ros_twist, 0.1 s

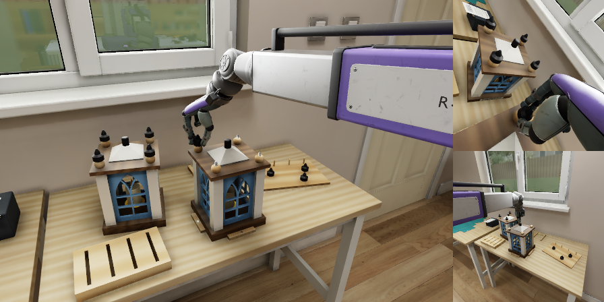R 770 185 228, 1 -2 -100, 80 60 -1, 17, tips 15 31 122, 24 63 123, 7 64 123, -8 29 69, -17 30 60. Base. Camera 84 392 550, 82 -35 -44, -39 -92 1

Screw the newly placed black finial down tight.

twist: {linear: {x: 0.000, y: 0.000, z: 0.000}, angular: {x: 0.14, y: 0.08, z: -2.13}}
gripper: {position: 0.003}
thumb: {thumb_x: 0.000, thumb_y: 0.000, thumb_z: 0.000}
index: {index_x: 0.000, index_y: 0.000, index_z: 0.000}
middle: {middle_x: 0.000, middle_y: 0.000, middle_z: 0.000}
ring: {ring_x: 0.000, ring_y: 0.000, ring_z: 0.000}
little: {little_x: 0.000, little_y: 0.000, little_z: 0.000}
cmd_vel: {linear: {x: 0.000, y: 0.000}, angular: {z: 0.00}}
